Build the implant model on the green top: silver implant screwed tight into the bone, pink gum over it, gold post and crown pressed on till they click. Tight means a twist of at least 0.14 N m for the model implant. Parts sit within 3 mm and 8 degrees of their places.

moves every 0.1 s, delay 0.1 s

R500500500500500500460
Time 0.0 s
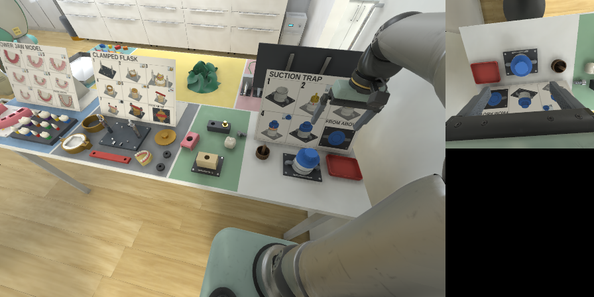C553 R582591339500600500403500522110e545519258

R491501506499495500460
R478502515497487501460
R468505522495481501460
R463509525494478500468
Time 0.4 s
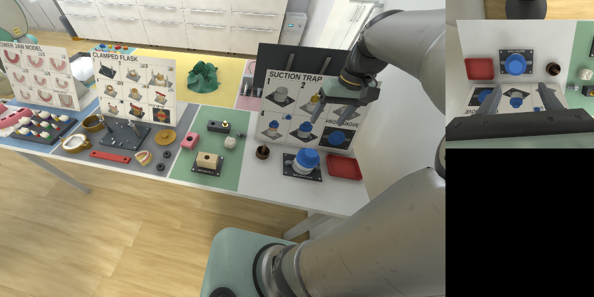C553 R576591344499600497400500509054e546519260

R460512526493477499500
R460515526493476499500
R461517527494476499500
R462518526494476498500
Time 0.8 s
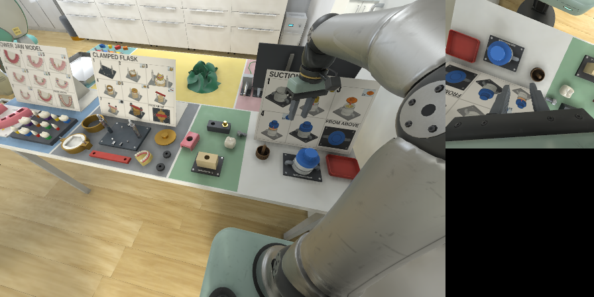C553 R558597355504599487404500473036e548522273

R463520525494476497500
R463522525495477497500
R464524524495477497500
R465526524496476496500
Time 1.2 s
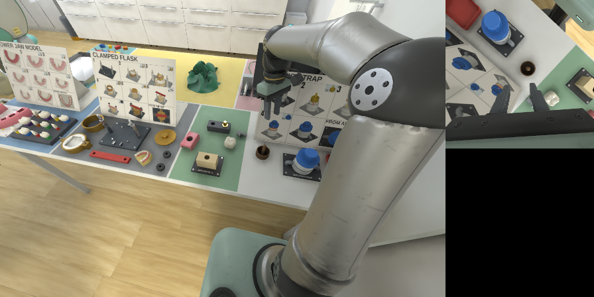C553 R542606367514597481420500440036e548528289

R467528524496476495500
R468529522496476495500
R471533521497476495500
R473536519498477495500
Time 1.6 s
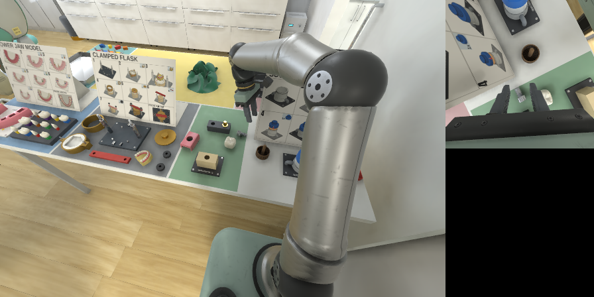C553 R527619377529594482448500415036e542537305

R478536515498479495500
R486534510499481495500
R493528506500486497500
R497521502500492498500
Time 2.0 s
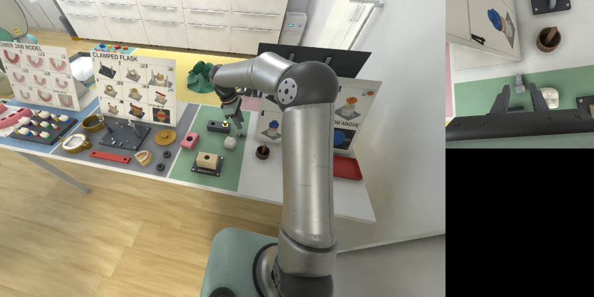C553 R519635383540591490476500403036e536546315

R499512500
R500505500
R501501500500500500500
hold
